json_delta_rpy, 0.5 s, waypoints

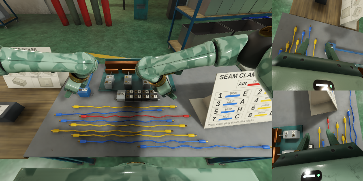R 433 -171 173, 10 -63 -77, -99 -15 0, 56. L 440 322 175, 1 64 -77, 100 -1 1, 56. Base. Head 0 52. Camera 123 0 573, 62 0 -78, 0 -100 0

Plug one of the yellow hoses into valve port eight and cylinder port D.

{"right": {"position": {"x": 2.2, "y": -2.7, "z": -126.6}, "rotation": {"roll": -14.1, "pitch": -2.6, "yaw": 0.2}}, "left": {"position": {"x": 1.1, "y": 3.8, "z": -127.4}, "rotation": {"roll": 14.6, "pitch": 0.0, "yaw": 0.4}}, "base": {"forward": 0.2, "left": 0.0, "turn_left": 0.0}, "head": {"pan": -0.1, "tilt": 0.0}}
